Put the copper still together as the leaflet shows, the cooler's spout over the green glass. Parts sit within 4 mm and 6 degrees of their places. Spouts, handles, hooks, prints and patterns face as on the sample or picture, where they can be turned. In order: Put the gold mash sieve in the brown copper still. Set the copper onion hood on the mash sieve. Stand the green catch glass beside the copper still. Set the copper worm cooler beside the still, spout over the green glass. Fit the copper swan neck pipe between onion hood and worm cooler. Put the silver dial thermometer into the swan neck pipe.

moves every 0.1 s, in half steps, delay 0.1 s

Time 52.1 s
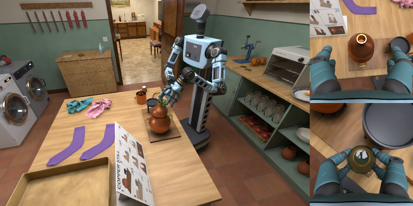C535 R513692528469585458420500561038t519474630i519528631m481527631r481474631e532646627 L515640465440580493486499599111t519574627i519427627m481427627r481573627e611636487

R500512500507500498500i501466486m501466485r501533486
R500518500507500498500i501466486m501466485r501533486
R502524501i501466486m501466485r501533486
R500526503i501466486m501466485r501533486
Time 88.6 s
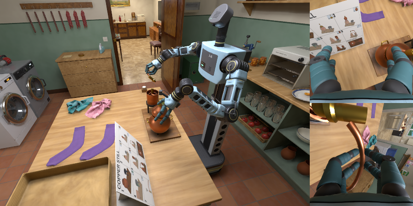C535 R479626548423562486442422477008t518488630i519512630m481512631r481488631e554606623 L501632415441580508512499599111t519574627i519427627m481427627r481573627e596633411

R550494358489500548500e468608390
R552498357489500548500e477602382
R552498357489500548500e485590375
R552498357489498548500e491576374
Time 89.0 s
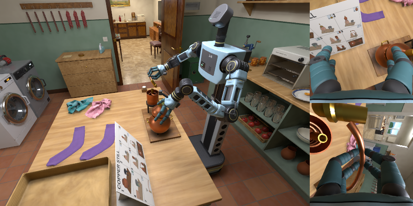C535 R487625522408536483467407482008t518488630i519512630m481512631r481488631e548627602 L501633415441580508512499599111t519574627i519427627m481427627r481573627e596633411

R552498357489498548500e497564374
R549498360489498548500e500550376
R546500370492498545500e502536383
R542500385493498541500e503524397
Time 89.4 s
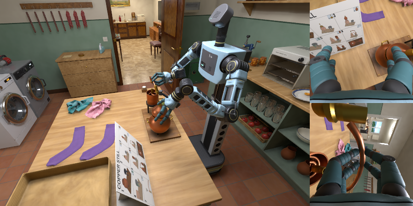C535 R493624499402510482492401487008t518488630i519512630m481512631r481488631e547636581 L501633415441580508512499599111t519574627i519427627m481427627r481573627e596633411

R533500411495496532500
R525500438495498522500
R515500466497498513500
hold
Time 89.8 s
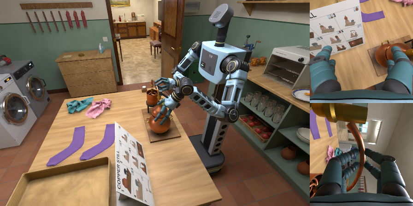C535 R498624485402494481508401490008t518488630i519512630m481512631r481488631e548638572 L501633415441580508512499599111t519574627i519427627m481427627r481573627e596633411

hold
hold
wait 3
R501498506
hold
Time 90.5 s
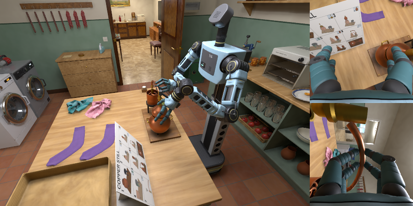C535 R499624483402491480511401491008t518488630i519512630m481512631r481488631e548638570 L501633415440580508513499599111t519574627i519427627m481427627r481573627e596633411

R501498506
hold
hold
R503504503502502501500
R504512501502502504500
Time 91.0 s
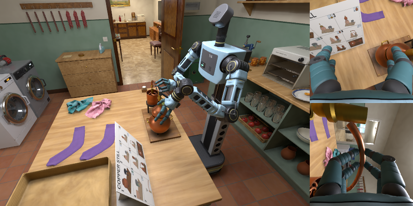C535 R499624483402491480511401491008t518488630i519512630m481512631r481488631e548638570 L501633415440580508513499599111t519574627i519427627m481427627r481573627e596633411

R504522501
R503528503
R502530504
R502528504
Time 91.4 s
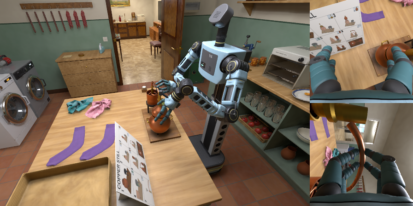C535 R499627483402490481512401490008t518488630i519512630m481512631r481488631e549639570 L501633415440580508513499599111t519574627i519427627m481427627r481573627e596633411

hold
hold
R503502503
hold
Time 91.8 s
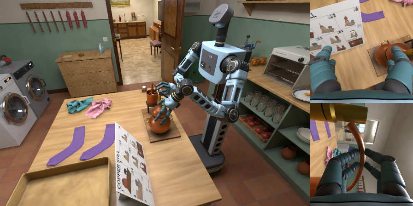C535 R499631483402490481512401490008t518488630i519512630m481512631r481488631e550640570 L501633415440580508513499599111t519574627i519427627m481427627r481573627e596633411

Ri499469481m499468481r499530482
hold
Rt500511495i499483492m499483492r499516492
Rt500501500i500501500m500501500r500501500
Rt500498500i500502500m500502500r500498500
Rt500496500i500504500m500504500r500496500
Rt500490500i500510500m500510500r500490500
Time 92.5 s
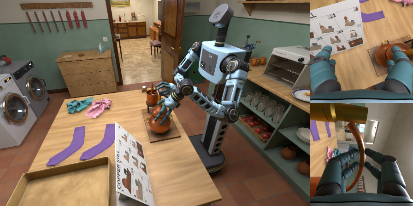C535 R499631483402490481512401490013t518485631i519515631m481515631r481485631e550640570 L501633415440580508513499599111t519574627i519427627m481427627r481573627e596633411

Rt500489500r500489500
Rt500493500m500507500r500492500
R500500503r500497500
hold
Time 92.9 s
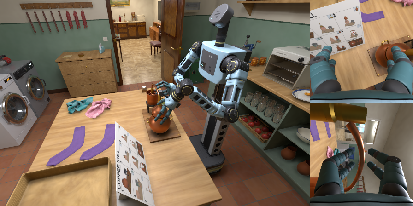C535 R499631483402490481512401490032t518476631i519524631m481524631r481476631e550640570 L501633415440580508513499599111t519574627i519427627m481427627r481573627e596633411

hold
R509500505
R521500506
R541504513498500499500e508506506
R560506521498502499500
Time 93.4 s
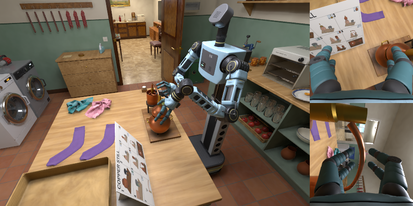C535 R501631484402490481512401490032t518476631i519524631m481524631r481476631e550640570 L501633415440580508513499599111t519574627i519427627m481427627r481573627e596633411

R568512540493504497500
R564520564485510496500
R555526591478514492500
R549534611472520490500e538510567
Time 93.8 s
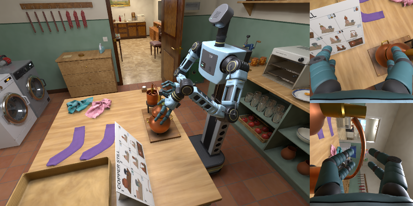C535 R512634492401491485509401496032t518476631i519524631m481524631r481476631e555643576 L501633415440580508513499599111t519574627i519427627m481427627r481573627e596633411

R545538626466522488500e541506577
R544540633463524488500e556504584
R544540636463526488500e573504588
R544540636463526488500e589500590
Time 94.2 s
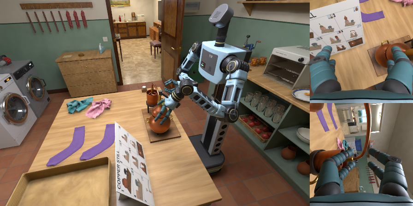C535 R519641512400497497503401514032t518476631i519524631m481524631r481476631e564644589 L501633415440580508513499599111t519574627i519427627m481427627r481573627e596633411

R541540636463526488500e585488592
R533540637462526487500e584478591
R520542634462528487500e565466586
R501544629460528486500
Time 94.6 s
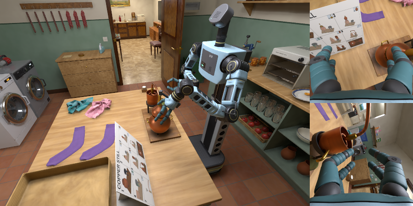C535 R524647534401505511499406534032t518476631i519524631m481524631r481476631e577641604 L501633415440580508513499599111t519574627i519427627m481427627r481573627e596633411

R480544623460528486500
R461544615457528486500
R446544608457528486500
R434544604459528484500
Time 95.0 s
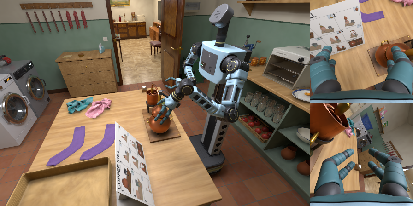C535 R521654550403515521498414552032t518476631i519524631m481524631r481476631e579634613 L501633415440580508513499599111t519574627i519427627m481427627r481573627e596633411

R428544601459528484500
R427544600459528484500e476444542
R425544599459528484500
R424544601459528484500
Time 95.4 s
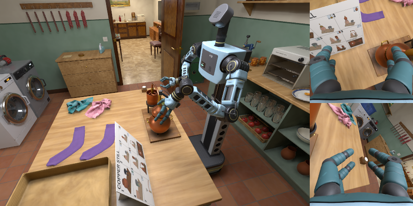C535 R508663568410530531501430572032t518476631i519524631m481524631r481476631e576624622 L501633415440580508513499599111t519574627i519427627m481427627r481573627e596633411

R424542601459528484500
R425542599459528484500
R425542599459528484500
R425542599459528484500
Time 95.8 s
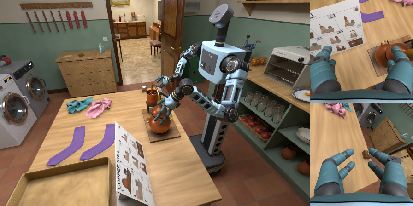C535 R497670582417543535507445583032t518476631i519524631m481524631r481476631e574617626 L501633415440580508513499599111t519574627i519427627m481427627r481573627e596633411

R425542599457526486500e497468516
R425540599457526486500e509490508
R425540599457526486500e520516498
R425540599459526484500e521536486
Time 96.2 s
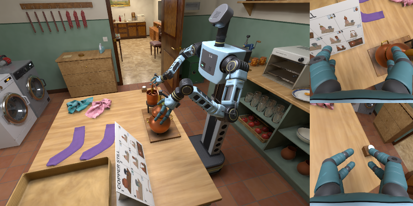C535 R484678600427559534517467593032t518476631i519524631m481524631r481476631e574612629 L501633415440580508513499599111t519574627i519427627m481427627r481573627e596633411

R427542600459526484500e516554474
R427542600459526484500e498554468
R432542594460524486500
R436538585463522488500
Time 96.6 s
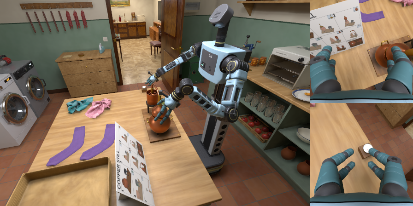C535 R473684615437571530528485595032t518476631i519524631m481524631r481476631e575618626 L501632415440580508513499599111t519574627i519427627m481427627r481573627e596633411

R449530569471518492500
R461522551478514492500
R476514532
R489508517493504497500
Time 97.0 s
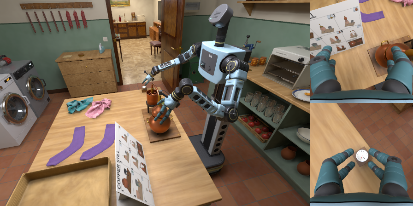C535 R465690626444579523537499593032t518476631i519524631m481524631r481476631e568622621 L501632415440580508513499599111t519574627i519427627m481427627r481573627e596633411

hold
hold
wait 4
R503498497
R504496495
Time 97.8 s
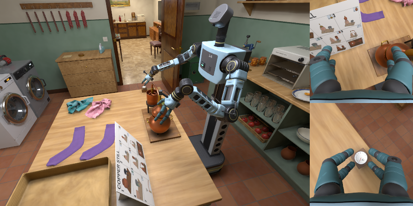C535 R464691627444580522538500593032t518476631i519524631m481524631r481476631e567622621 L501632415441580508513499599111t519574627i519427627m481427627r481573627e596633411

hold
hold
hold
hold
Rt500484501i500511501m500511501r500489501
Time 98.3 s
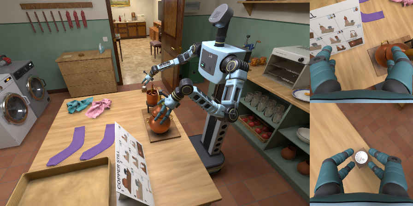C535 R464690626444580522538500593032t518476631i519524631m481524631r481476631e567622621 L501632415441580508513499599111t519574627i519427627m481427627r481573627e596633411

Rt500484501
Rt500488499i500511500m500511500r500490500
Rt500496499i500509499m500509499r500491499
hold
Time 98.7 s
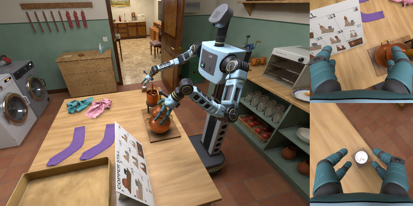C535 R464690626444580522538500593059t518461631i519536631m481536632r481465632e567622621 L501632415440580508513499599111t519574627i519427627m481427627r481573627e596633411

hold
Ri500502500
Rr500499500
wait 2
R496510502502500501500i500499500m500499500
R491522505
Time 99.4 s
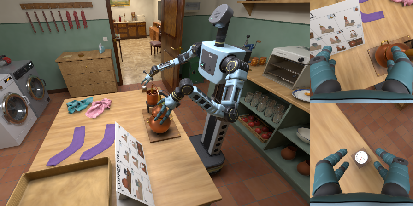C535 R464690626444580522538500593063t518460631i519540631m481540631r481460631e567622621 L501632415441580508513499599111t519574627i519427627m481427627r481573627e596633411

R482540509
R478550511
R478550508
R482540506
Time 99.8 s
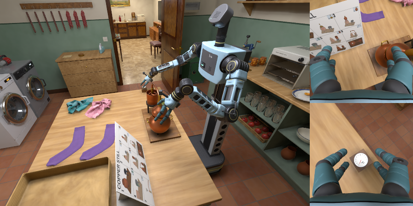C535 R461697628444580523538500593062t518460631i519539631m481539631r481460631e563626616 L501632415441580508512499599111t519574627i519427627m481427627r481573627e596633411

R492524504
hold
hold
hold
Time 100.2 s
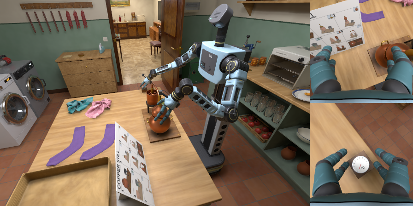C535 R459701629444580523538500593062t518460631i519539631m481539631r481460631e561627613 L501633415441580508513499599111t519574627i519427627m481427627r481573627e596633411

R501498498
hold
Rm500490500r500511500
Rm500491501r500509501
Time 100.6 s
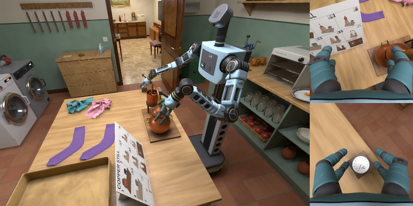C535 R459701629444580523538500593062t518460631i519539631m481539631r481461631e561628613 L501633415441580508513499599111t519574627i519427627m481427627r481573627e596633411

Rm500487499r500513499
Rm500487498r500513498
Rm500487498r500513498
Rm500487497r500513497
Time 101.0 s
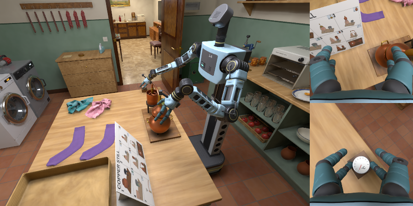C535 R459701629444580523538500593062t518460631i519539631m481528631r481472631e561628613 L501632415440580508513499599111t519574627i519427627m481427627r481573627e596633411

hold
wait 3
R503486500
R503472500
R503446500e510476526
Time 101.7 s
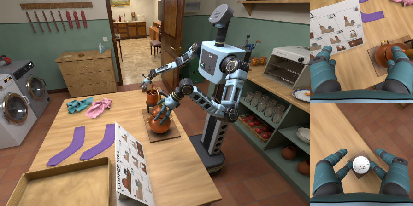C535 R459700629444580523538500593062t518460631i519539631m481527631r481472631e561627614 L501633415441580508513499599111t519574627i519427627m481427627r481573627e596633411

R503424500e512468536
R504410498e513460541
R503408497e511460537
R503420497e507466529
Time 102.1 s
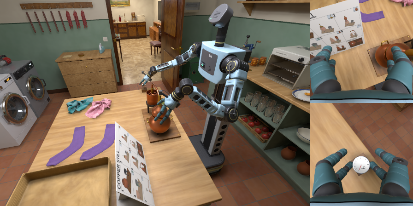C535 R459689629444579523538500593062t518460631i519539631m481527631r481472631e564621620 L501633415441580508513499599111t519574627i519427627m481427627r481573627e596633411

R501438498e504474521
R503462500500500500500e501484511
R503480500e499492504
hold
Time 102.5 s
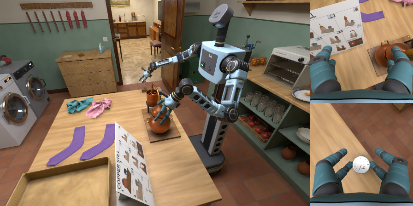C535 R459680629444580523538500593062t518460631i519539631m481527631r481472631e565618623 L501632415441580508513499599111t519574627i519427627m481427627r481573627e596633411

hold
hold
B500502499
B498507498
B496514496
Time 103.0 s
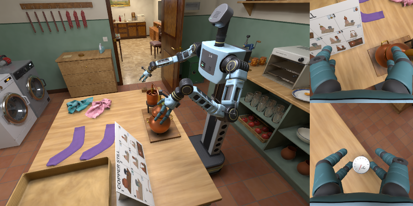C535 R459680629444580523538500592062t518460631i519539631m481527631r481472631e565618622 L501632415441580508513499599111t519574627i519427627m481427627r481573627e596633411

B494521494
B492529492
B490536490
B489542488
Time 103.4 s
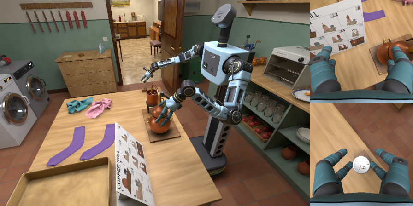C535 R467680623444580524540500592062t518460631i519539631m481527631r481472631e574618613 L504632409441580509515499599111t519574627i519427627m481427627r481573627e600633400

B487548486
R501498498 B486553485
B485558484
B484562482
